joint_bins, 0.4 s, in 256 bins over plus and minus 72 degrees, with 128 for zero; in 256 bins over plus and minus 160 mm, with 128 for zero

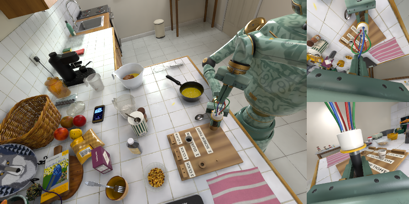R joints 51 21 -83 103 -35 -29 -84, 467 127 76, 57 82 -1, 82 -57 0, 23. L joints 139 25 -112 108 133 -102 139, 478 130 276, 38 21 -90, -53 85 -2, 3. Torso joints 341. Base. Camera 761 453 736, -3 -66 -75, -96 22 -16

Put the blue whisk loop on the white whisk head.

128 128 128 128 128 128 128 0 128 128 128 128 128 128 128 32 128 128 128 128
